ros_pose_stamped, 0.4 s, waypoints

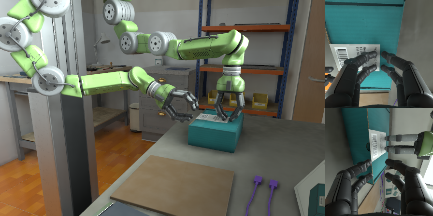R 506 -18 950, 91 -3 -42, 42 -2 91, 29, tips 19 -23 146, 18 23 147, -18 23 147, -18 -22 146. L 634 26 938, 1 0 -100, 100 -4 1, 8, tips 18 12 147, 18 -12 147, -18 -12 146, -18 12 147. Base. Camera 714 -808 1189, -36 89 -27, 93 38 1
right_pose: {position: {x: 0.5063, y: -0.0182, z: 0.9504}, orientation: {x: 0.606, y: 0.585, z: 0.375, w: 0.386}}
right_gripper: {position: 0.0293}
right_thumb: {thumb_x: 0.0185, thumb_y: -0.0227, thumb_z: 0.1464}
right_index: {index_x: 0.0184, index_y: 0.0225, index_z: 0.1466}
right_middle: {middle_x: -0.0184, middle_y: 0.0225, middle_z: 0.1466}
right_ring: {ring_x: -0.0184, ring_y: -0.0222, ring_z: 0.1465}
left_pose: {position: {x: 0.6339, y: 0.0263, z: 0.9379}, orientation: {x: 0.721, y: 0.693, z: 0.005, w: 0.005}}
left_gripper: {position: 0.0081}
left_thumb: {thumb_x: 0.0184, thumb_y: 0.0124, thumb_z: 0.1470}
left_index: {index_x: 0.0184, index_y: -0.0117, index_z: 0.1468}
left_middle: {middle_x: -0.0184, middle_y: -0.0122, middle_z: 0.1464}
left_ring: {ring_x: -0.0184, ring_y: 0.0123, ring_z: 0.1469}
base: {forward: 0.0000, left: 0.0000, turn_left: 0.000}

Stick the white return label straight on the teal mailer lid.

right_pose: {position: {x: 0.5140, y: -0.0447, z: 0.9293}, orientation: {x: 0.607, y: 0.584, z: 0.374, w: 0.388}}
right_gripper: {position: 0.0296}
right_thumb: {thumb_x: 0.0185, thumb_y: -0.0224, thumb_z: 0.1464}
right_index: {index_x: 0.0184, index_y: 0.0230, index_z: 0.1466}
right_middle: {middle_x: -0.0184, middle_y: 0.0221, middle_z: 0.1465}
right_ring: {ring_x: -0.0184, ring_y: -0.0230, ring_z: 0.1464}
left_pose: {position: {x: 0.6074, y: 0.0279, z: 0.9289}, orientation: {x: 0.721, y: 0.693, z: -0.001, w: 0.002}}
left_gripper: {position: 0.0112}
left_thumb: {thumb_x: 0.0184, thumb_y: 0.0155, thumb_z: 0.1482}
left_index: {index_x: 0.0184, index_y: -0.0117, index_z: 0.1474}
left_middle: {middle_x: -0.0184, middle_y: -0.0119, middle_z: 0.1467}
left_ring: {ring_x: -0.0184, ring_y: 0.0136, ring_z: 0.1476}
base: {forward: 0.0002, left: 0.0000, turn_left: 0.000}
